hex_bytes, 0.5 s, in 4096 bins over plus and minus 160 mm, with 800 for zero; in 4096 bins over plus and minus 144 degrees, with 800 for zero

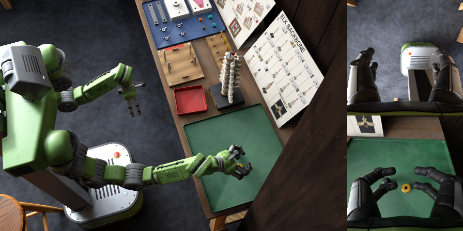R 199 1317 480, 75 60 28, 35 0 -93, 33, tips 18 -25 130, 18 25 130, -18 25 130, -18 -25 130. L -314 1481 876, 0 100 0, 28 0 -96, 126, tips 18 74 147, 18 -74 147, -18 -74 147, -18 74 147. Base. Camera 2196, -6 88 47, 100 7 0

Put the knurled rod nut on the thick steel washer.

6AF814908800800800C438008288028007DB7FF8007CA7FE8008327FF800800800800800800000800800800800800800800800800800800800800800800
